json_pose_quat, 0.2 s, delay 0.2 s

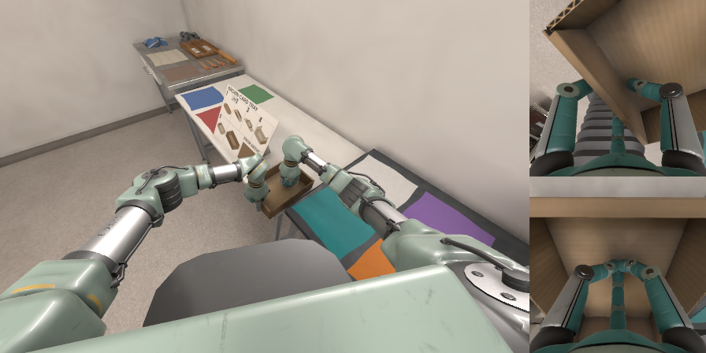R 561 -205 817, 1 0 -100, -100 3 -1, 0, tips 0 -4 146, 4 4 146, -6 4 146. L 478 -49 826, 0 0 -100, 48 -88 0, 29, tips 0 23 144, 19 -10 144, -19 -11 144. Base. Head -10 52. Camera 96 -13 1501, 60 -11 -79, -17 -98 0
{"right": {"position": [0.561, -0.205, 0.817], "rotation": [0.002, -0.698, 0.716, -0.004], "gripper": 0.000, "thumb": [0.000, -0.004, 0.146], "index": [0.004, 0.004, 0.146], "middle": [-0.006, 0.004, 0.146]}, "left": {"position": [0.478, -0.049, 0.826], "rotation": [0.001, -0.969, -0.246, -0.002], "gripper": 0.029, "thumb": [0.000, 0.023, 0.144], "index": [0.019, -0.010, 0.144], "middle": [-0.019, -0.011, 0.144]}, "base": [0.000, 0.000, 0.000], "head": [-0.175, 0.908]}

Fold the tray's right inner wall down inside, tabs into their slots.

{"right": {"position": [0.559, -0.205, 0.805], "rotation": [0.000, -0.698, 0.716, -0.001], "gripper": 0.041, "thumb": [0.000, 0.021, 0.127], "index": [-0.028, -0.016, 0.114], "middle": [0.027, -0.015, 0.115]}, "left": {"position": [0.480, -0.049, 0.860], "rotation": [-0.001, -0.969, -0.246, -0.003], "gripper": 0.041, "thumb": [0.000, 0.026, 0.146], "index": [0.023, -0.013, 0.147], "middle": [-0.023, -0.013, 0.147]}}
